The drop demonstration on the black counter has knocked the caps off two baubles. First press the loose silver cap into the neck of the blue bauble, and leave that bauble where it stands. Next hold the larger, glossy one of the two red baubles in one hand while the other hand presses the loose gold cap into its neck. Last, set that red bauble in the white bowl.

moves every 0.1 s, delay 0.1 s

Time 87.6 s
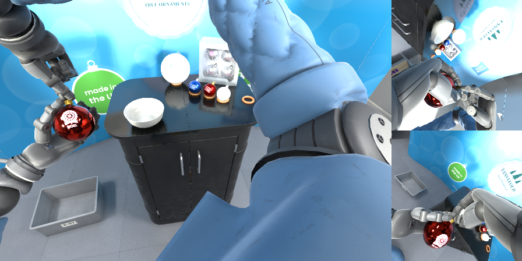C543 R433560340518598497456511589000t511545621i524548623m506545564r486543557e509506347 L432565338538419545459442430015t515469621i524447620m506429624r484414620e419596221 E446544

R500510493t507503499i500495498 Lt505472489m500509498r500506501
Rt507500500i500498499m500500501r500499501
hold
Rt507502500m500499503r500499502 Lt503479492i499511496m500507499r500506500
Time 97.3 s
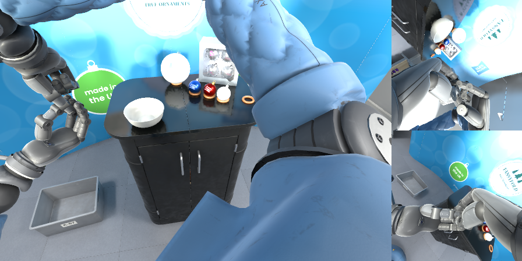C543 R432566336518598496456511589000t515541623i524551624m506545563r486543557e507507346 L432564338538419544458442430000t516457615i524449622m506449621r487449621e419595222 E446544

hold
hold
hold
hold
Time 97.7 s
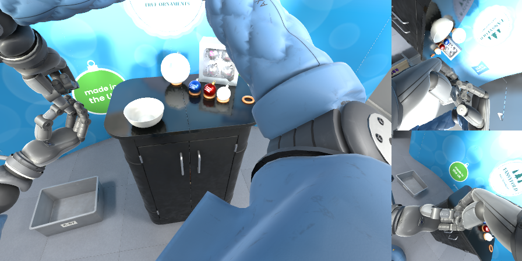C543 R432566336518598496456511589000t515541623i524551624m506545563r486543557e507507346 L432564338538419544458442430000t516457615i524449622m506449621r487449621e419595222 E446544

hold
hold
hold
hold
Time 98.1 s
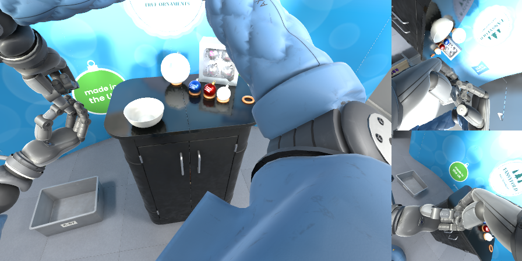C543 R432566336518598497456511589000t515541623i524551624m506545563r486543557e507507346 L432564338538419544458442430000t516457615i524449622m506449621r487449621e419595222 E446544

hold
hold
hold
hold
